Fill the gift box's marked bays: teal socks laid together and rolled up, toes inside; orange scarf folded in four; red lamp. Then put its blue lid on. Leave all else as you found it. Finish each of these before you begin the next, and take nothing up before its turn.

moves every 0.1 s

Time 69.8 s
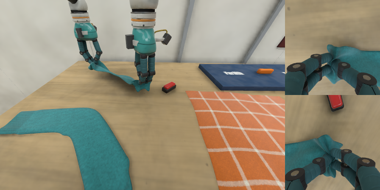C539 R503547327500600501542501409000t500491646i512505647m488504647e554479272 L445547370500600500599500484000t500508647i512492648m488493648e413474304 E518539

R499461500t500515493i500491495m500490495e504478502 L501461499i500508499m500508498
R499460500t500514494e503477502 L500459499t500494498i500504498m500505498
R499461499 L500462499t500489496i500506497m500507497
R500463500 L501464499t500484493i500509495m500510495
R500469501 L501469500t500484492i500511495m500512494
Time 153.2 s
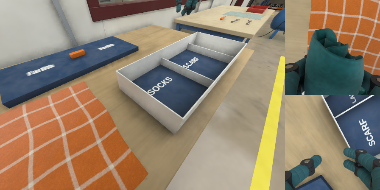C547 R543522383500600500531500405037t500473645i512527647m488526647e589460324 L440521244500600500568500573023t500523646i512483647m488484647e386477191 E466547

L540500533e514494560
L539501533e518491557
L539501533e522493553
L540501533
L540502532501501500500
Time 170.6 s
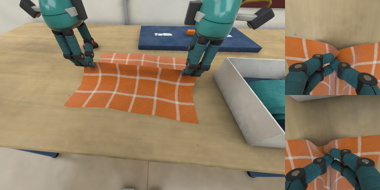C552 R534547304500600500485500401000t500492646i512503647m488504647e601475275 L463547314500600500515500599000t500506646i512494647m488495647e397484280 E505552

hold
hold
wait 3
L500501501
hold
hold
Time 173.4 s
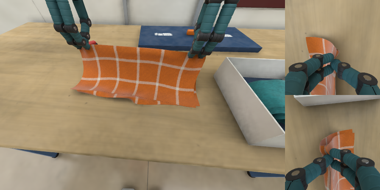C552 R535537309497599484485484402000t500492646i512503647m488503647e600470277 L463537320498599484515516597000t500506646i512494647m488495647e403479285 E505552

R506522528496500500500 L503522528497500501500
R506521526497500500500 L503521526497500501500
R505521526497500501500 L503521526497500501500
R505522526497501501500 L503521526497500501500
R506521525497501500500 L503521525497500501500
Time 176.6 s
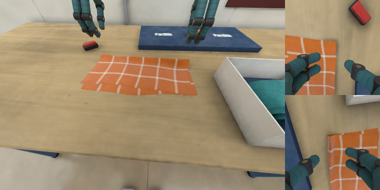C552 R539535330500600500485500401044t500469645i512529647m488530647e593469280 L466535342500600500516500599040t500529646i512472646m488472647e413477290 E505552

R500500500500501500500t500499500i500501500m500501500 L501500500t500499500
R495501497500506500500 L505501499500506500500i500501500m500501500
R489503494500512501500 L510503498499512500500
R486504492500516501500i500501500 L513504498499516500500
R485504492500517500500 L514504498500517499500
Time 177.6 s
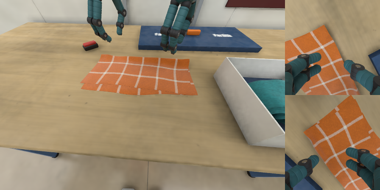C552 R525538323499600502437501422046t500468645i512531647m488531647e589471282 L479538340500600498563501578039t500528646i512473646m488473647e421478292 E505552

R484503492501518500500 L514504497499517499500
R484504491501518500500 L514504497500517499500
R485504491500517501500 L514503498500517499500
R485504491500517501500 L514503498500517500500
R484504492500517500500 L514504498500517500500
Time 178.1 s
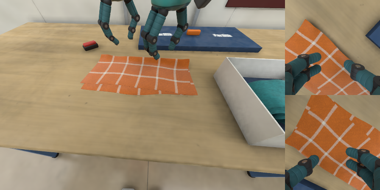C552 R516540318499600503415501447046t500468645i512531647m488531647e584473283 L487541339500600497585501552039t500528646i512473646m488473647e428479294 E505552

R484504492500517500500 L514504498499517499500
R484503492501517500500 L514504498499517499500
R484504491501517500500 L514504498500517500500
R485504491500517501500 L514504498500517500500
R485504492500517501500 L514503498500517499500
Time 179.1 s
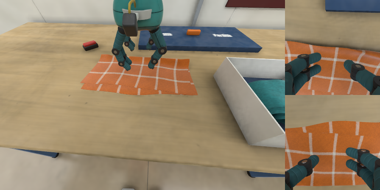C552 R500547310500600505400500509046t500468645i512531647m488531647e572480285 L501547337500600495600500492039t500528646i512473646m488473647e441480295 E505552

R494520497500505500500 L507520499500505500500
R497523499 L503524499
R499523500e496509498 L501523500
R499519500 L501518500
R500511500 L500511500
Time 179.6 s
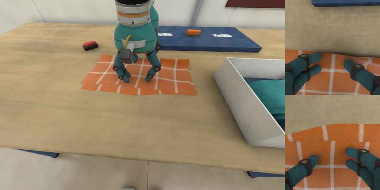C552 R499558309500600505401500511046t500468645i512531646m488531647e569486284 L502558336499600495599500489039t500528646i512473646m488473647e446486293 E505552

hold
hold
Li500500501
Rt500504500i500496500m500496500 Lt500495500i500503501m500504500
Rt500505500m500495500 Li500504501m500505500
Rt500505500i500496500m500495500 Lt500495500m500505500
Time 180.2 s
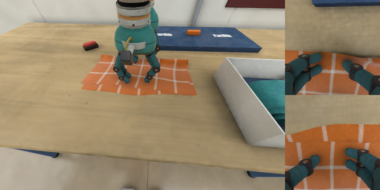C552 R499558309500600505401499511041t500471645i512529646m488528647e569486284 L502558337499600495599501489033t500525646i512474646m488476647e446486293 E505552

Rt500505500i500496500m500495500 Lt500495500i500504500m500505500
Rt500505500i500496500m500495500 Lt500495500i500504500m500505500
Rt500505500i500496500m500495500 Lt500495500i500504500m500505500
Rt500505500i500496500m500495500 Lt500495500i500504501m500505500
Rt500505500i500496500m500495500 Lt500495500i500504501m500505500
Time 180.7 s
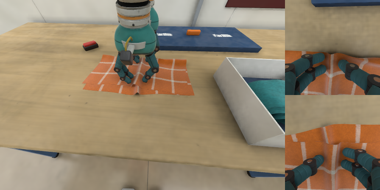C552 R499558309500600505401499511028t500477645i512525646m488521647e569486284 L502558337499600495599500489020t500518646i512479646m488483647e446486293 E505552

Rt500505500i500496501m500495500 Lt500495500i500504501m500505500
Rt500505500i500496501m500495500 Lt500495500i500504500m500505500
Rt500505500i500496500m500495500 Lt500495500i500504500m500505500
Rt500505500i500495500m500495500 Lt500495500i500504500m500505500
Rt500505500i500495500m500495500 Lt500495500i500504501m500505500
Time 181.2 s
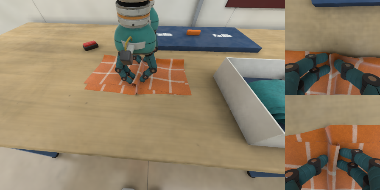C552 R499558309500600505401499511016t500484645i512520646m488515647e569486284 L502558337499600495599500489008t500511646i512484646m488489647e446486293 E505552

Rt500505500m500495500 Lt500495500i500504501m500506500
Rt500505500i500496500m500495500 Lt500494500i500504501m500506500
Rt500505500i500496500m500494500 Lt500493499i500505500m500507499
Rt500505500i500496500m500494499 Lt500498499i500506500m500508499
Rt500500499i500496500m500493499 Li500506499m500503498
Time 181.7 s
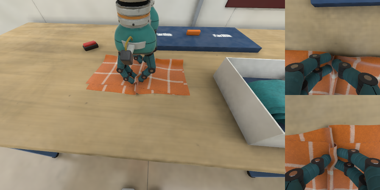C552 R499558309500600505401500511006t500489646i512515646m488509648e569486284 L502558337500600495599500489000t500508647i512490647m488492648e446486293 E505552

Rt500500499i500495500m500493499 Li500506499
Ri500495500m500493499 Li500506499
Ri500495500m500493499 Li500506500m500502499
Ri500495500m500498499 Lt500495498i500502499m500503499
Rt500502499i500495500 Lt500492497i500504498m500506498
Ri500497500 Lt500488495i500506497m500509497
Rt500506498i500497499m500494498 Li500507497
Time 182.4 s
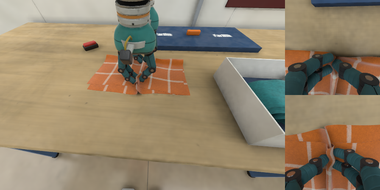C552 R498558309500600506401499511005t500485646i512509647m488505647e569486284 L502558337500600495599500489000t500508646i512494647m488493647e446486293 E505552

Rt500509497i500495498m500492497 Lt500489495m500509496
R501502500t500512495i500493497m500490496 L499502500
R501495499 L499495500
R501487499 L500487500
R500481500 L500481501
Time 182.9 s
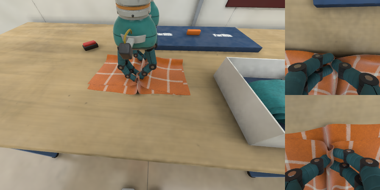C552 R499555309500600505401500511000t500488645i512508646m488501646e569484284 L502555336499600495599500489000t500507646i512494647m488494647e445485294 E505552

R500480499 L500479501
R500482499 L500481500
R500485499 L500485500
R500492499 L500492500
hold
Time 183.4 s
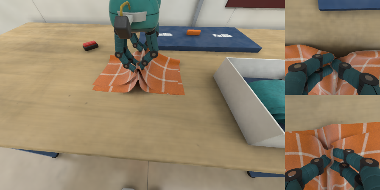C552 R499546309500600505401500511000t500488645i512508646m488501646e570480285 L502547336499600495599500489000t500507646i512494647m488494647e443480295 E505552

hold
hold
R500492499 L499492500
R500482498 L499482499
R500471496 L499471497
R500464495 L499465496
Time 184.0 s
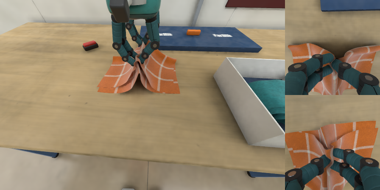C552 R499539308500600506401500511000t500488645i512508646m488501646e571476285 L502539335499600495599500489000t500507646i512494647m488494647e442476295 E505552

R501459495 L499459496
R500458495 L500457495
R500457495e501473502 L499456495
R500457493 L499456495
R501458490 L498457492
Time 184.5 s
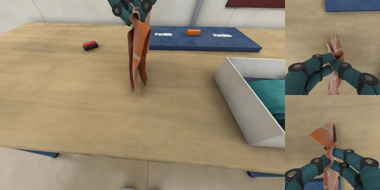C552 R499515306500600506401500511000t500488645i512508646m488501646e572463286 L501516333500600495599500489000t500507646i512494647m488494647e439464296 E505552

R502460486500499500500 L498458487
R502466479500494499500 L496465479500495500500e488477498
R502472472500490499500 L495471473500490500500e484478497
R502479469499489500500e506477496 L494478469499488501500e483481496
R503484469499490500500e507476496 L494483469499489501500e483479495
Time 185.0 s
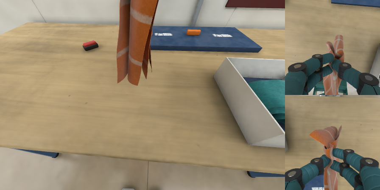C552 R500498293500600506400500498000t500488645i512508646m488501646e574451285 L500498320500600495600500501000t500507646i512494647m488494647e432453295 E505552

R503488475500492500500 L495488476500492500500e487483496
R502493483499495500500 L496492483499494500500
R501496492499497500500 L498496492499496500500
L499499498
hold
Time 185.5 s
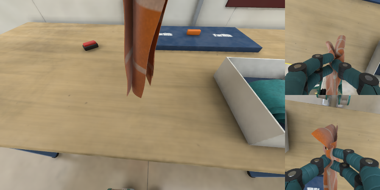C552 R501493285499600506401500489000t500488645i512507646m488501646e576447284 L498494312501600495599500510000t500507646i512494647m488494647e428448294 E505552

hold
hold
hold
B500498499
B501494498
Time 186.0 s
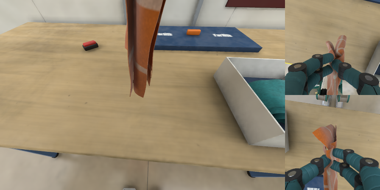C552 R501493285499600505401500489000t500489645i512507646m488501646e576447284 L498494312501600495599500510000t500507646i512494647m488494647e428448294 E505552

R501500499 B501491498
B501488497
B500485496
B500482496
B501479495
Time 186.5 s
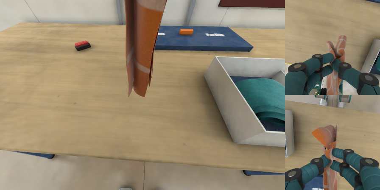C552 R501493285499600505401500489000t500489645i512507646m488501646e576447284 L498494312501600495599500510000t500507646i512494647m488494647e428448294 E505552

B502476494
B502474493
B501472493
B501470493
B501468492
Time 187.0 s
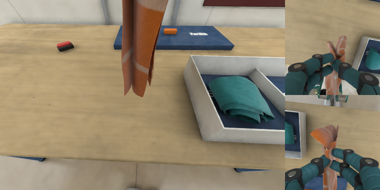C552 R501493285499600505401500489000t500489645i512507646m488501646e576447284 L498494312501600495599500510000t500507646i512494647m488494647e428448294 E505552

B501466491
B502464491
B502463491
R500500500 B502463491
B502463490
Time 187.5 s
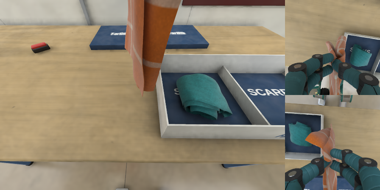C552 R501493285499600505401500489000t500489645i512504645m488502646e578447284 L498494312501600495599500510000t500507646i512494647m488494647e430448294 E505552

B501462490
B501461490
B502462491
B502463491
B502463491
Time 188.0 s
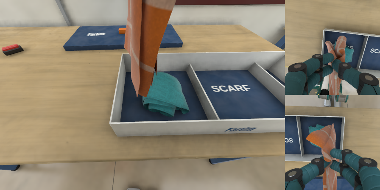C552 R501493285499600506401500489000t500489645i512504645m488502646e575447284 L498494312501600495599500510000t500507646i512494647m488494647e427448294 E505552

B502464491
B501465491
B501467491
B501469492
B502471493
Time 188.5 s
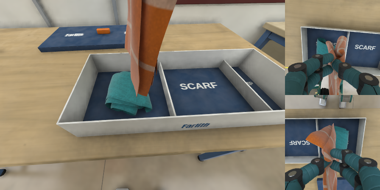C552 R501493285499600506401500489000t500489645i512504645m488502646e575447284 L498494312501600495599500511000t500507646i512494647m488494647e427448294 E505552

B502472493
B501475494
B501478494
B501481495
B501484496
